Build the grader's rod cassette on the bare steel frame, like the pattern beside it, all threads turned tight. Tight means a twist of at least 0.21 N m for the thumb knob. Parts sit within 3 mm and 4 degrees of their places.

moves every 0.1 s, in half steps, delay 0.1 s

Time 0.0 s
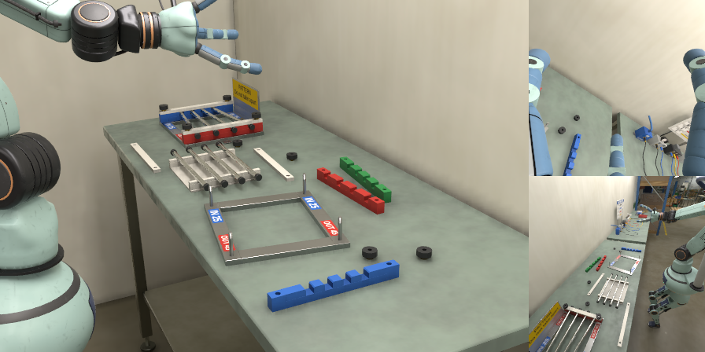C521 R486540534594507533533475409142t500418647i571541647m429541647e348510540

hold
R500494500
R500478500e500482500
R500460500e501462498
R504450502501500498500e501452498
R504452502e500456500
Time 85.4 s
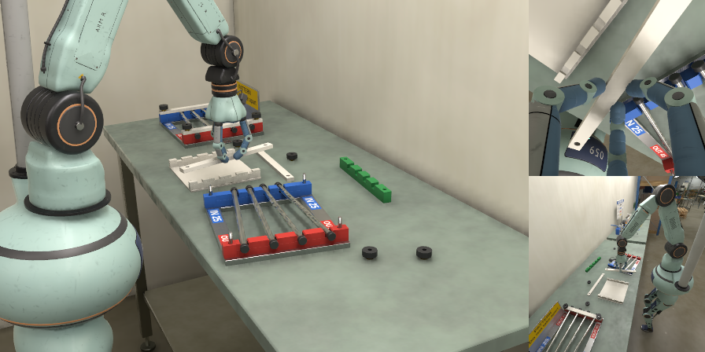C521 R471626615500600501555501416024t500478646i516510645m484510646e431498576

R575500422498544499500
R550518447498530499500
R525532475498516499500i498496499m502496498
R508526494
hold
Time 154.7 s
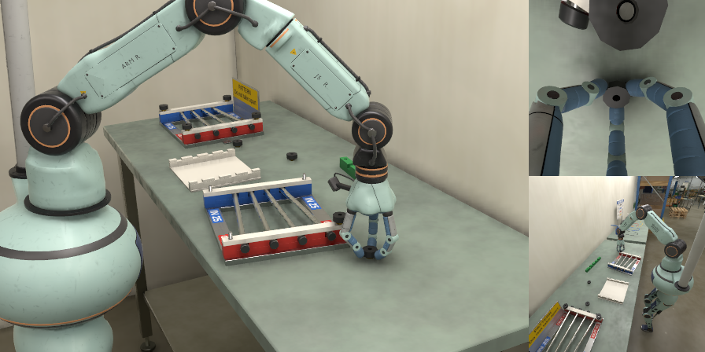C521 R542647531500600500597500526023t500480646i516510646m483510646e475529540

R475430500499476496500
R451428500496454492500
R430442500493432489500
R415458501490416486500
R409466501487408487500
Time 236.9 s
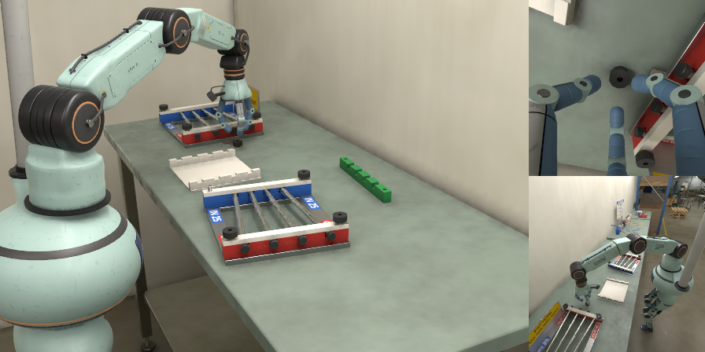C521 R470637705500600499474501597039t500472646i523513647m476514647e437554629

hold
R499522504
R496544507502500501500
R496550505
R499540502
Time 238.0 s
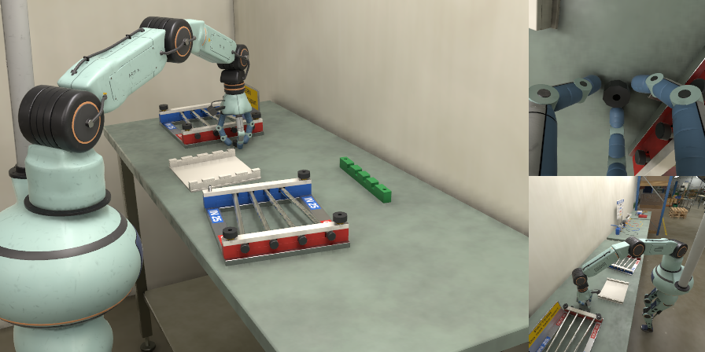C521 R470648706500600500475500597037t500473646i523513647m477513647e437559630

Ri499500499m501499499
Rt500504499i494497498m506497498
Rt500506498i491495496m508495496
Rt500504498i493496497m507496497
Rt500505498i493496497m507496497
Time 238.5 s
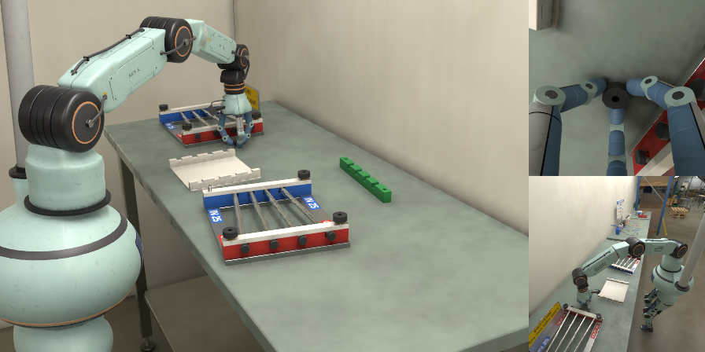C521 R470648706500600500475500597025t500478646i517510646m483510646e437559630

Rt500506498i492495497m508496497
Rt500507497i491495496
hold
R500496500m508495496
R500474500
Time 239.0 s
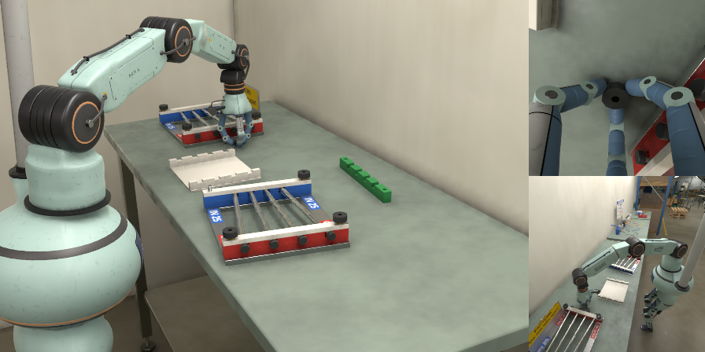C521 R470648706500600500475500597024t500479646i517510646m483510646e437559630

R499448496500496500500
R498434476500488500500
R496438456501478498500
R493454441501472498500
R489474433503468499500t500507497i490494495m510494495
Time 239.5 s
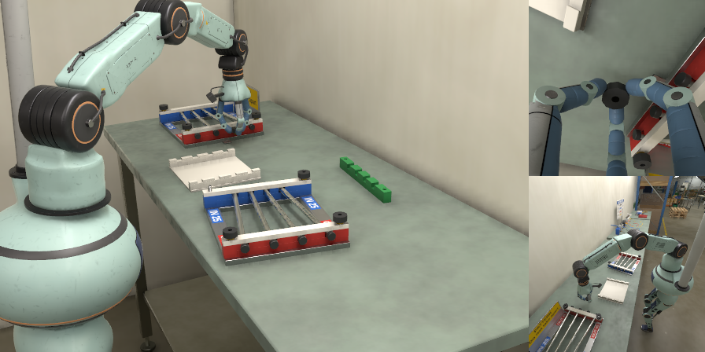C521 R470635701501600501466499594024t500479646i517510646m483510646e436545626

R488482428505466497500
R490482423506464496500t500508497i489493494m511494495
R492482417509462492500t500509496i487492493m512493494
R493482415510462491500
R494478405510458489500i488493494
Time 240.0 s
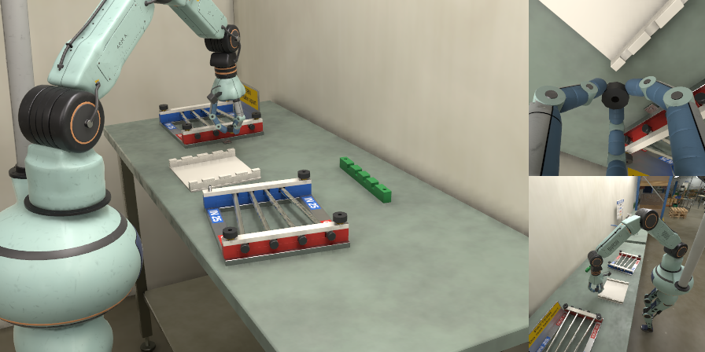C521 R467630682504600508438496578024t500479646i517509646m483509646e433521611

R495478395509452486500
R493478384505448485500
R489480376499446485500
R485482370492444487500
R481486369487444489500
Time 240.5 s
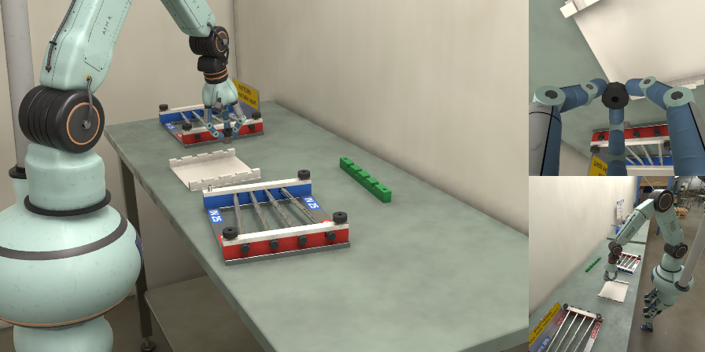C521 R466624653510598519410501543023t500479646i517509646m483509646e428502588

R478490370483442494500
R478492372480440497500
R482492372478442501500
R487492371477444505500
R491494377478450508500
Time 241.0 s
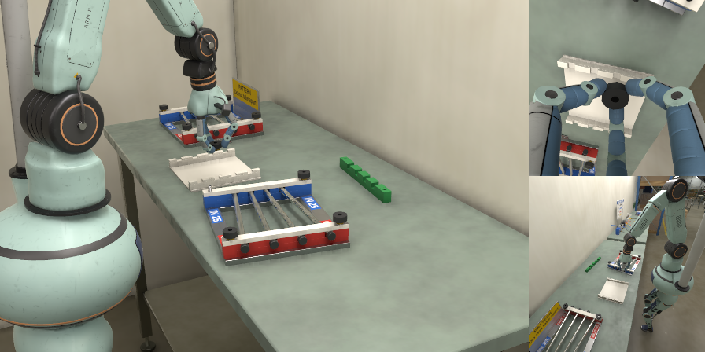C521 R461621617508599511401509489023t500479646i517509646m483509646e420492568

R494500392482460509500
R495520429487474506500
R497534465492486504500
R499526489
hold
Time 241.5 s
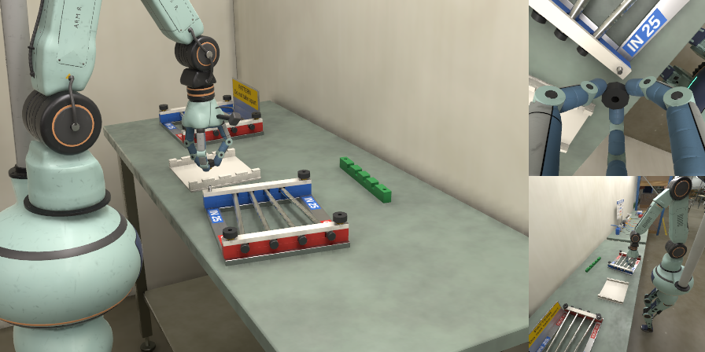C521 R459624594501600501410501457023t500479646i517509646m483509646e419490562

R500502500
hold
R500504500
R501520496
R501538492
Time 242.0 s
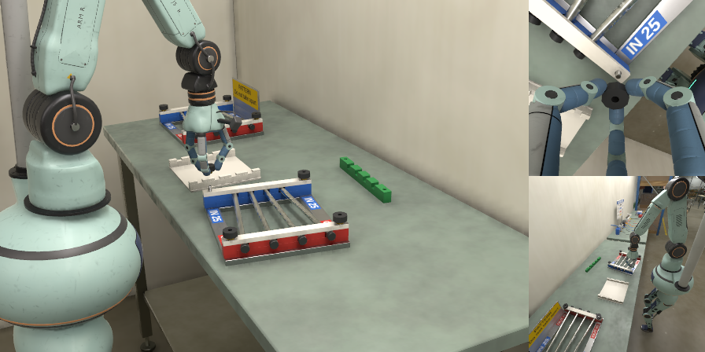C521 R459625593500600500410500457023t500479646i517509646m483509646e420491563

R500540494
R501530498
R500516500
hold
hold
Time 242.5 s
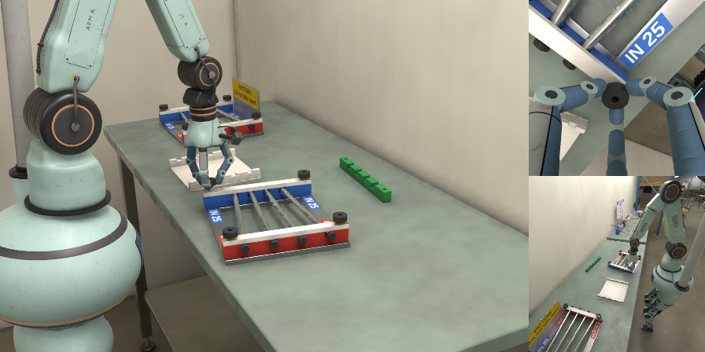C521 R459633592500600500410500457023t500479646i517509646m483509646e427494568

hold
R500506500
R500510500500508500500
R500508500502550501500
R500502500502594501500
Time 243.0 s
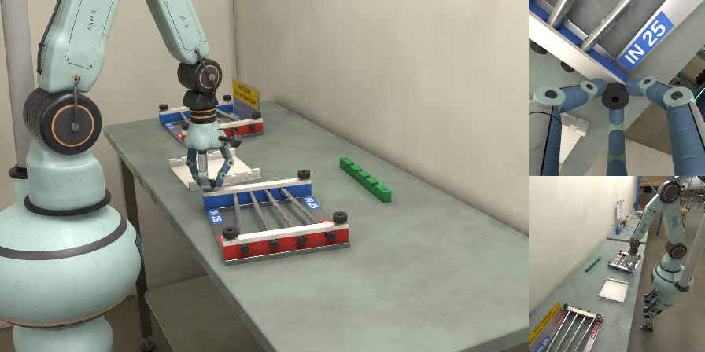C521 R459635592500600500407500464023t500479646i517509646m483510646e428494568

R501502498500616500500
R501502498500622500500
R501502498502622501500m512491494
R501502498502620501500
R501502498499622502500
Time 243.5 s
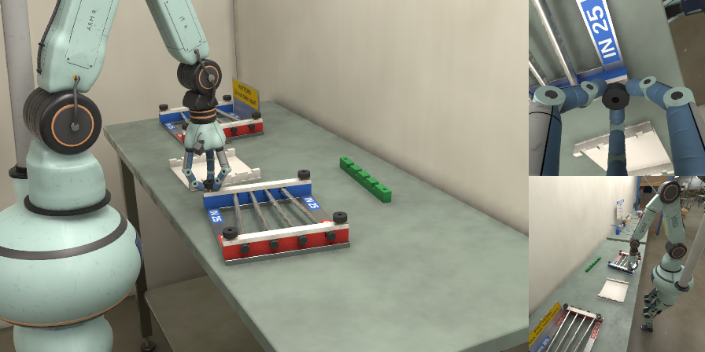C521 R459635593501600501424500565023t500480645i517510646m483510646e428494568

R501502498499620502500
R501502498500622500500
R501502496502620501500
R499502496502622501500
R499502497500622500500
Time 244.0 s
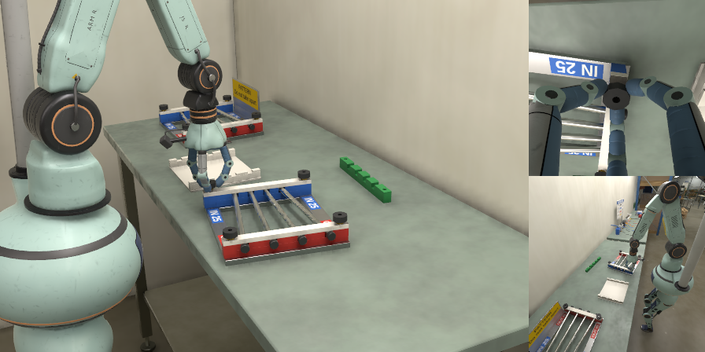C521 R459635593501600501525499597023t500480645i517510646m484510646e428494569

R499502497499620502500t500507498i486491493m511490494
R499502497501622503500
R499502497502622501500
R497502497500620500500
R497502497500622500500
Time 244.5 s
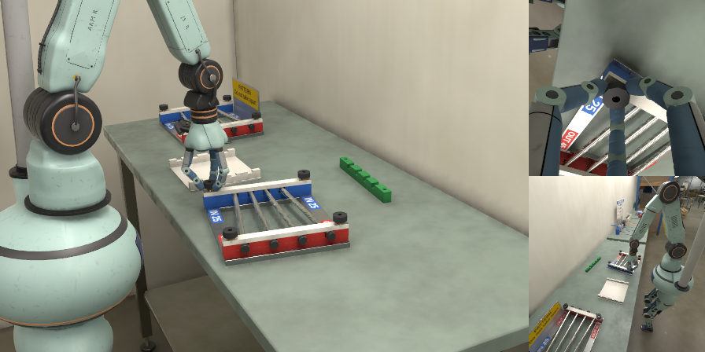C521 R459635593501600500598499520023t500480646i517509646m484510646e428494569

R497502497502622501500
R496502499502620501500
R496502499501622503500
R498502499499622502500t500508497i485493493m510490494
R497502501500622500500
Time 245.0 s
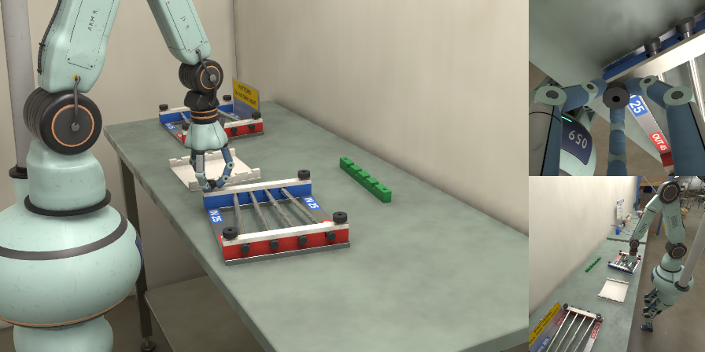C521 R459635592500600500560500420023t500479646i518509646m484510646e428494569

R497502501500622500500
R497500501500622500500
R497500501500620500500
R497502501500614500500
R499502502500572500500
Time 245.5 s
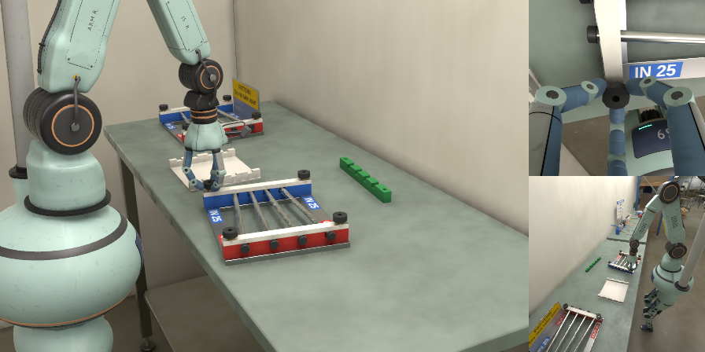C521 R459635592500600500455500411023t500479646i517509646m484509646e428495569

R499500502500528500500
hold
hold
Rt500507497i489495495m507493496
R499502502500492500500t500502499i496498499m503498499
R499502502500452500500t500499500i501501500m499501500
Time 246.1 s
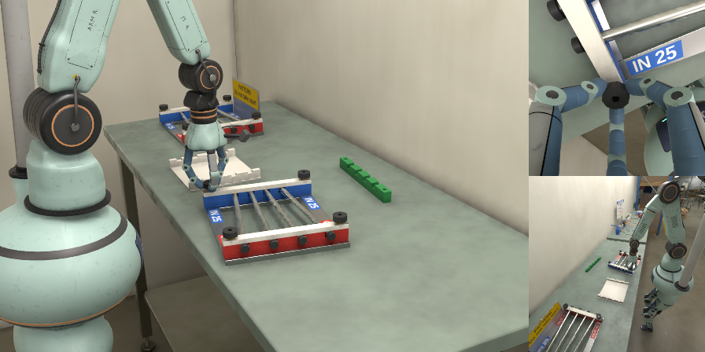C521 R459635592500600500436500423024t500479646i517509646m484509646e428495569

R499500502500406500500t500497500i503501500m497502500
R499500502500384500500t500495500i504502500m496502500
R500500500500380500500
R500500500500380500500t500498500i503502500m497502500
R500500500500380500500
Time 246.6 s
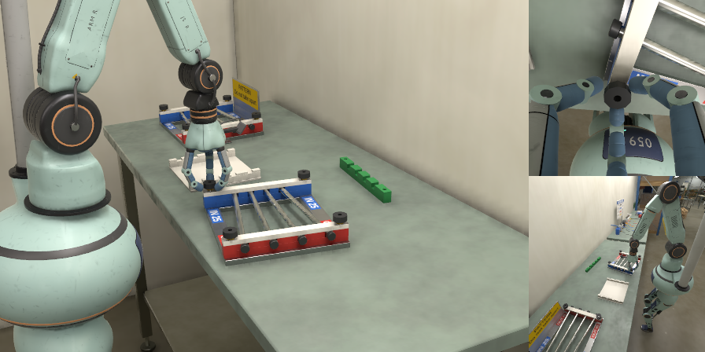C521 R459635593500600500511500401033t500474646i521512647m480511646e428495569

R500500500500380500500m498501501
R500500500500380500500
R500500500500380500500
R500500500498380499500
R500500500498380499500
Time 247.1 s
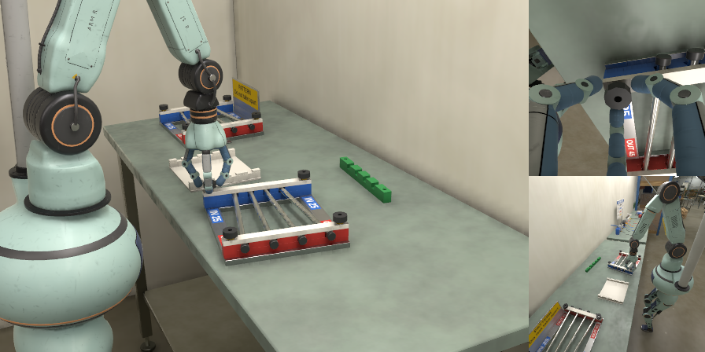C521 R459635593500600500594500467037t500474646i523513647m477513647e428495569

R500498500500378500500
R500498500500380500500
R500500500500380500500
R500500500500380500500
R500500500498382499500
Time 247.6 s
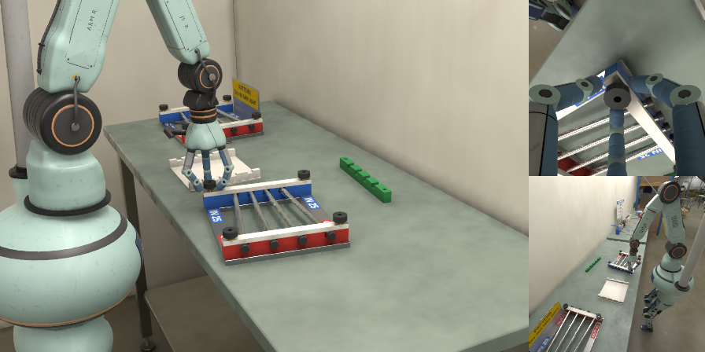C521 R459634593500600500570500571037t500474646i523513647m477513647e428494568

R500500500498382499500
R500500500500378500500
R500500500500380500500
R500500500498380499500
R500500500498380499500
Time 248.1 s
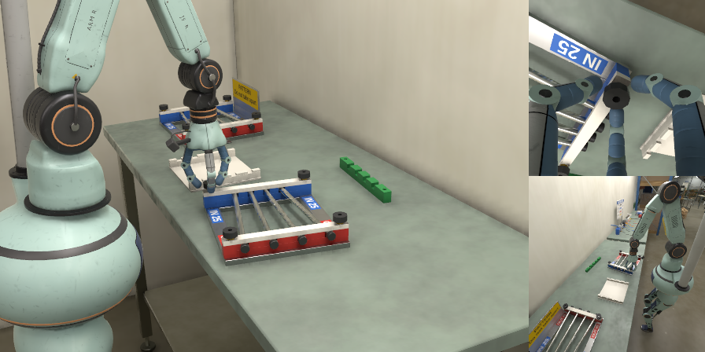C521 R459634593500600500466500594037t500474646i523513647m477513647e428494568

R500498500500380500500
R500498500500380500500
R500500500500380500500t500504500i496498500m505497500
R500500500498380499500
R500500500498388499500t500504500i496498500
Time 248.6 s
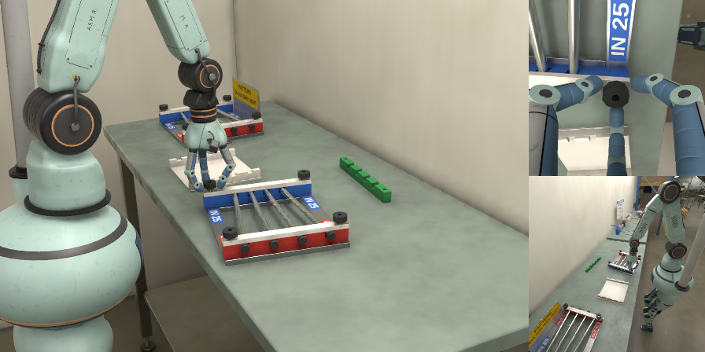C521 R459634593500600500401500510035t500474646i522513647m478513647e428494568

R500500500500430500500t500501500i498499499m503499499
R500500500500480500500t500505498i494496497m507496497
R500500500500544500500t500509497i489494495m511494495
R500500500500594500500t500507497i491495496m509495495
R500500500502616501500m508495496
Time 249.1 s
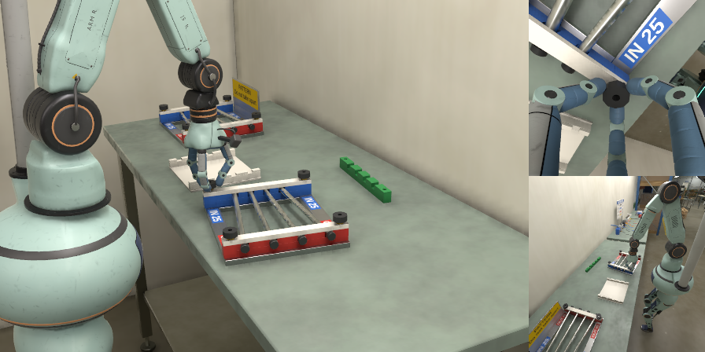C521 R459634593500600500404500471025t500479646i518509646m484510646e428494569

R500500500502620501500t500507497i490496496m509493495
R501498498500620500500t500508497i489495495m510493495
R500500500500620500500t500509497i487495495m511492494
R500500500500620500500t500509496m512492493
R501498498500622500500
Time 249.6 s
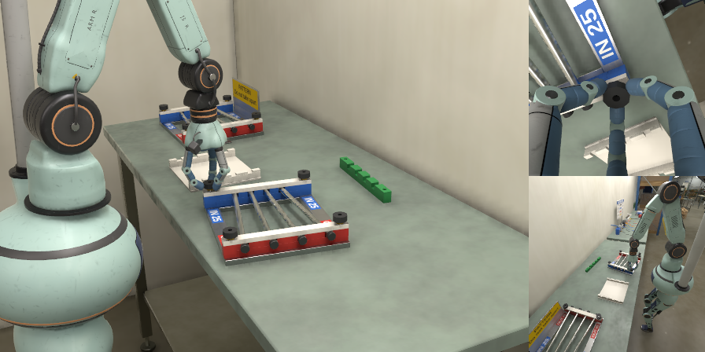C521 R459634593500600500431500572024t500479646i517509645m484510646e428494569

R500500500500620500500
R498500499502620501500
R499500497502620501500
R499500497500620500500
R500500500500620500500
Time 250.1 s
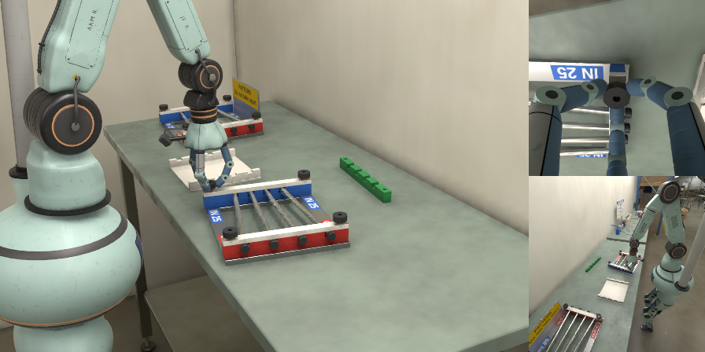C521 R459634593500600500536500593024t500480645i517510646m483510646e428494568

R500500500500620500500
R499498497500620500500
R498500499502620501500
R498500499502620501500
R499498497500620500500
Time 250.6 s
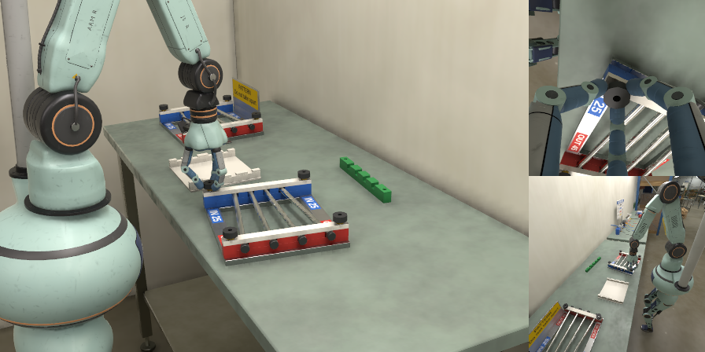C521 R459635593500600500600500508024t500480645i517510646m483510646e428494569

R498500499500620500500
R498500499500620500500t500508497i487495493m512491494
R498498499502622501500
R498500499502622501500
R498500499500620500500
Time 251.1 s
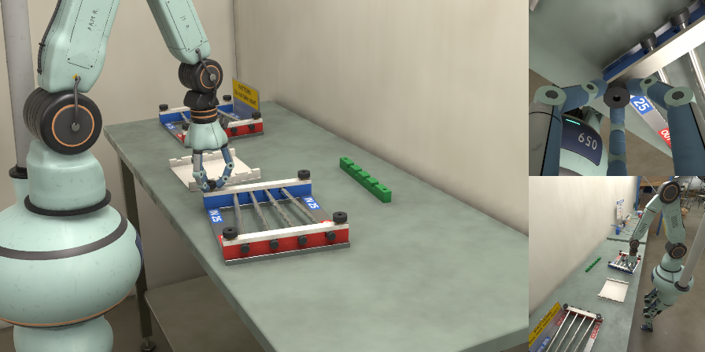C521 R459635593500600500550500414024t500480646i517510646m484510646e428494569

R498500499500620500500
R498500499500620500500
R498498499500612500500
R498500499500570500500
R500500500500526500500
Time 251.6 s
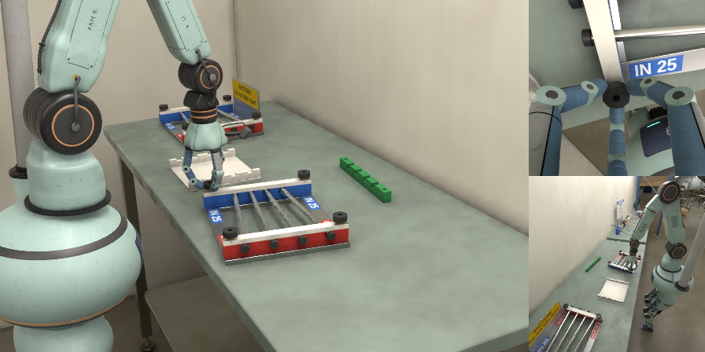C521 R459635592500600500446500416024t500479646i517510645m484510646e428494569

hold
hold
R500498500500502500500t500507497i490497496m509493495
R500498500500494500500t500502499i497499499m503498499
R500500500500452500500t500499500i501501500m499501500
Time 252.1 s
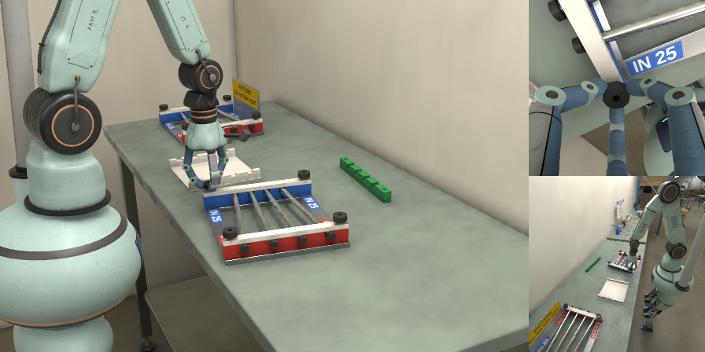C521 R459635592500600500436500423024t500479646i517510645m483510646e428494569

R497500501500406500500t500497500i503501500m498502500
R497500501500384500500t500496500i503502500m497502500
R500500500500380500500
R501500498500380500500t500499500
R500500500500382500500i501500500
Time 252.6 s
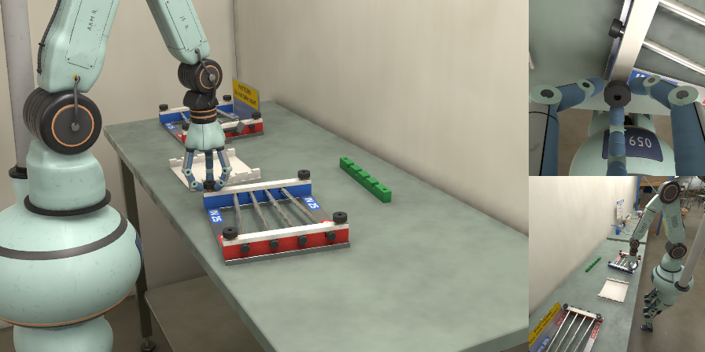C521 R459635593500600500512500401032t500475646i520512646m480511646e428494569

R500500500500382500500i501500500m498501500
R500500500498380499500t500499500i502501500
R500500500498378499500m498501500
R500500500500380500500
R502500501500382500500i501500500
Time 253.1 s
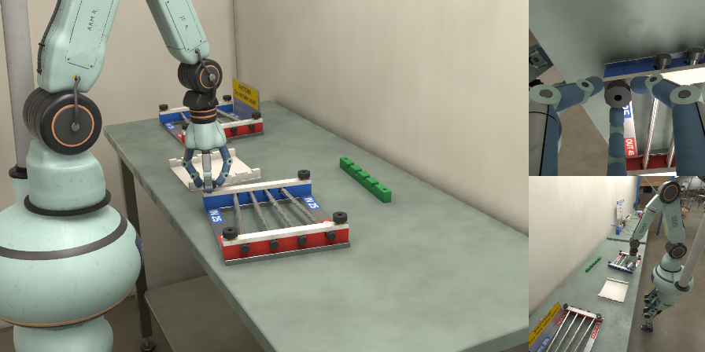C521 R459635592500600500595500468035t500474646i522513646m478513646e428494569

R500500500500378500500i501500500
R500500500500380500500i500500501
R500500500498380499500
R500500500498380499500
R500500500500380500500
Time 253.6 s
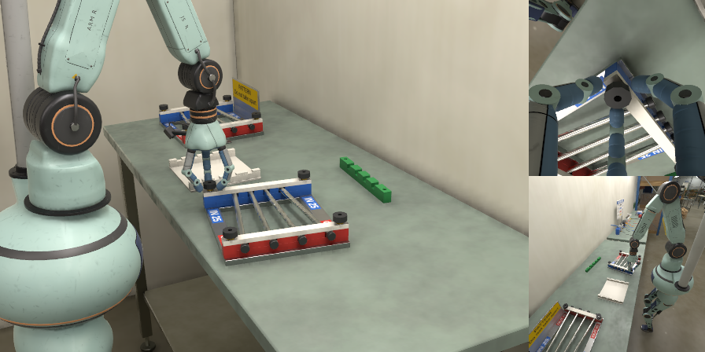C521 R459635592500600500571500571037t500474646i523513647m477513646e428494568

R500500500500380500500
R500500500498378499500
R500500500498380499500
R500500500500380500500
R500500500500382500500
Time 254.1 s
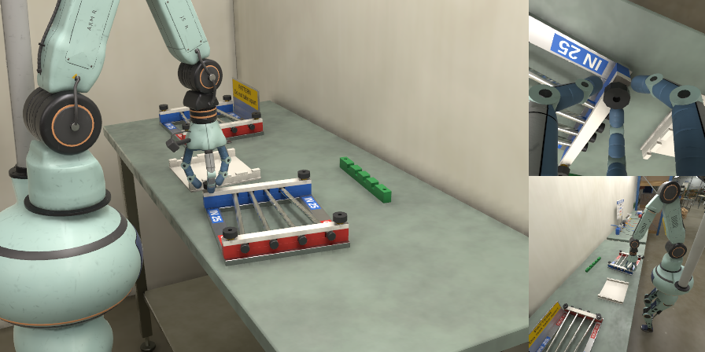C521 R459635593500600500466500594036t500474646i523513647m477513646e428494569

R500500500498380499500
R500500500498380499500
R500500500500380500500t500504500i495497500m504498500
R500500500500380500500
R500500500500388500500m504498500
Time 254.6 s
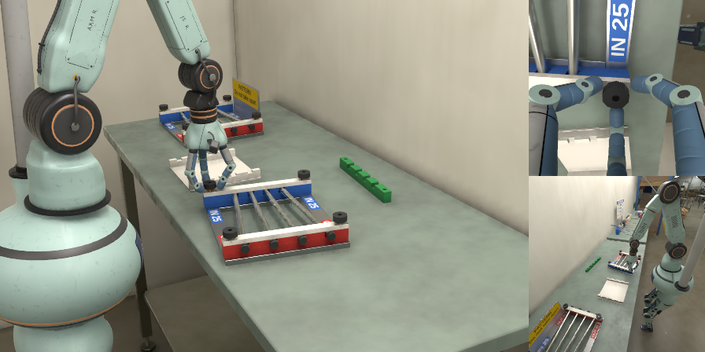C521 R459635593500600500401500510035t500475646i522513647m478513646e428494569

R500500500500430500500t500500501i498499499m501499500
R500500500500482500500t500504499i494497497m505497498
R500500500500544500500t500508497i490494495m510494496
R500500500500594500500t500506498i493496497m506496497
R500500500500616500500t500506498i492496497m506496497
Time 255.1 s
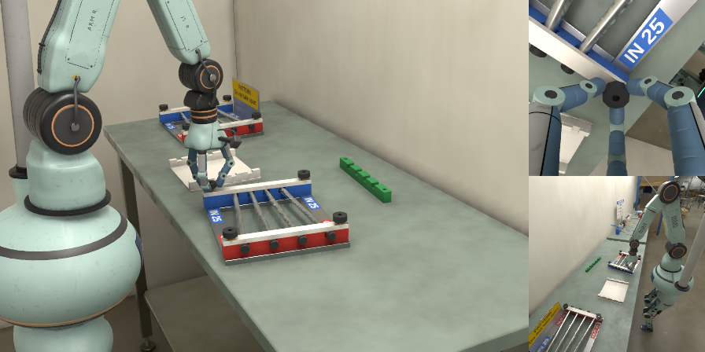C521 R459635593500600500404500471025t500478646i517509646m483510646e428494569

R500500500500620500500t500506497i491496496m507495496
R500500500500620500500t500508496i489495495m509494495
R500500500500620500500i488494494m510493494
R500500500500620500500t500509496i487494494m511493494
R500498500500620500500t500508497
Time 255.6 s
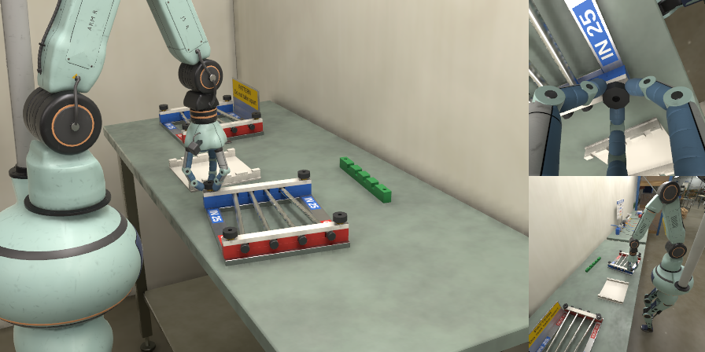C521 R459635593500600500431500573024t500479646i517509646m483510645e428495569

R500498500500620500500
R501500498502620501500m511492495
R501498498502620501500
R499498497500620500500
R498500499500620500500
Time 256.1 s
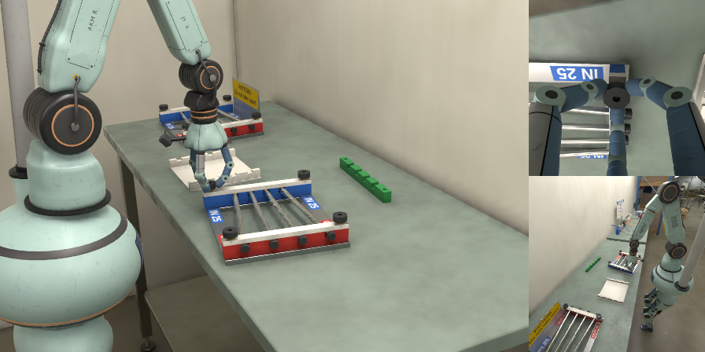C521 R459635593500600500536500593024t500479646i517509646m483511646e428495569

R498500499500620500500
R499500497500620500500
R499500497500620500500
R499500497502620501500
R499500497502620501500
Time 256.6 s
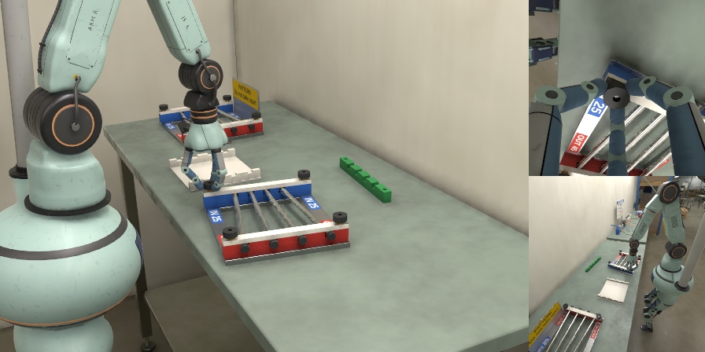C521 R459635593500600500600500508024t500480646i517509646m483511646e428495569

R498500499500620500500i486495494m510491494
R498500499500620500500
R498500499500620500500
R498500499502620501500
R498500499502622501500
